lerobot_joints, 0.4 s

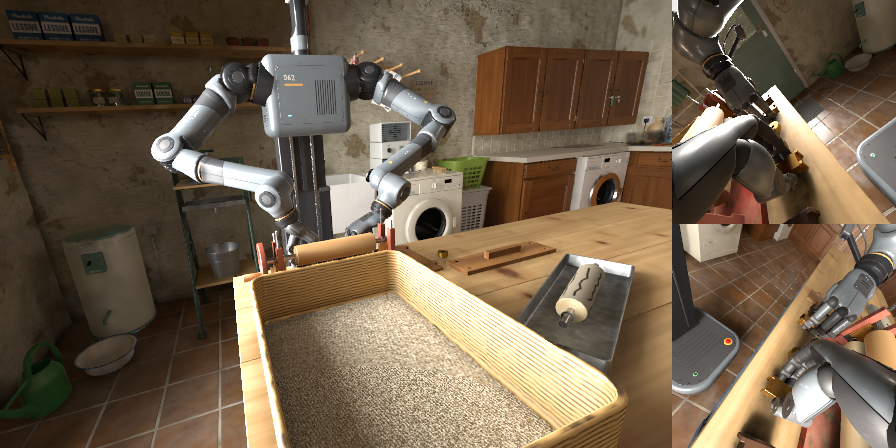R joints 11 50 -56 115 49 -56 -34, 366 -135 821, 1 -23 -97, 5 97 -23, 20, tips 17 29 123, 25 65 125, 6 66 125, -14 60 121. L joints 36 51 -82 109 68 -29 -34, 370 37 821, 0 -6 -100, 3 100 -6, 19, tips 16 -29 123, 25 -65 125, 6 -65 125, -14 -60 121. Torso joints 797. Base. Camera 1149 -296 1163, -91 31 -28, 34 94 -6
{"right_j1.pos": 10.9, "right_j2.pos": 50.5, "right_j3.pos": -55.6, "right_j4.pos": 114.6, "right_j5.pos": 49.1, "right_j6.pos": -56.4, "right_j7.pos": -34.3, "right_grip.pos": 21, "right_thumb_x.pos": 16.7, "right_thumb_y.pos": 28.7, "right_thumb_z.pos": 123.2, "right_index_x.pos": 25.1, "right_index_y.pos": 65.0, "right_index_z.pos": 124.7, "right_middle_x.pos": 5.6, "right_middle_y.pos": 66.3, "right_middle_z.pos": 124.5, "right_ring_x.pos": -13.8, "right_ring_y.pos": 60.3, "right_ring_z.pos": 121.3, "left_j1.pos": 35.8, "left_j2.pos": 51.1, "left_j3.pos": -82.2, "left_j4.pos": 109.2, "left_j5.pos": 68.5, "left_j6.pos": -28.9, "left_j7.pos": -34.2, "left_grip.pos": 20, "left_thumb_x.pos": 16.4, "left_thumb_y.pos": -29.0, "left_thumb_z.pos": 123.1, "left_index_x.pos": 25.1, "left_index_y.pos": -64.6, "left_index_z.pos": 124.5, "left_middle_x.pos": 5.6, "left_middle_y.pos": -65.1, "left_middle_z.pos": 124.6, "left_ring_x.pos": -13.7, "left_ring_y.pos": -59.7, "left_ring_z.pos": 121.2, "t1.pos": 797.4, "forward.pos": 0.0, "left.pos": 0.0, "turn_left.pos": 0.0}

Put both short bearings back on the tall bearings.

{"right_j1.pos": 10.9, "right_j2.pos": 50.7, "right_j3.pos": -55.5, "right_j4.pos": 115.4, "right_j5.pos": 49.0, "right_j6.pos": -56.8, "right_j7.pos": -33.9, "right_grip.pos": 5, "right_thumb_x.pos": 18.8, "right_thumb_y.pos": 48.4, "right_thumb_z.pos": 116.7, "right_index_x.pos": 24.1, "right_index_y.pos": 52.0, "right_index_z.pos": 120.7, "right_middle_x.pos": 5.6, "right_middle_y.pos": 59.7, "right_middle_z.pos": 121.5, "right_ring_x.pos": -13.7, "right_ring_y.pos": 59.2, "right_ring_z.pos": 121.3, "left_j1.pos": 35.9, "left_j2.pos": 51.5, "left_j3.pos": -82.1, "left_j4.pos": 109.9, "left_j5.pos": 68.3, "left_j6.pos": -29.1, "left_j7.pos": -33.8, "left_grip.pos": 4, "left_thumb_x.pos": 18.6, "left_thumb_y.pos": -47.8, "left_thumb_z.pos": 116.6, "left_index_x.pos": 24.1, "left_index_y.pos": -52.6, "left_index_z.pos": 120.5, "left_middle_x.pos": 5.6, "left_middle_y.pos": -57.1, "left_middle_z.pos": 121.6, "left_ring_x.pos": -13.4, "left_ring_y.pos": -59.3, "left_ring_z.pos": 121.2, "t1.pos": 797.5, "forward.pos": 0.0, "left.pos": 0.0, "turn_left.pos": 0.0}
